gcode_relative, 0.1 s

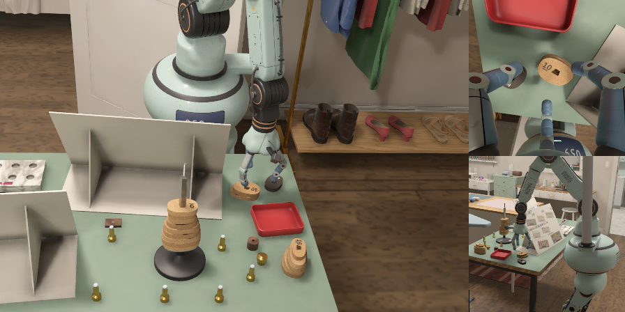R 359 129 76, 0 0 -100, -28 -96 0, 75, tips 0 -46 146, 39 23 147, -40 23 147. Base. Camera 1527 -155 991, -80 15 -58, 12 99 9

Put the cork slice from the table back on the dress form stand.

G91 G1 X0.3 Y-0.2 Z-0.7 A-0.2 B0.0 C-0.4 S75.8
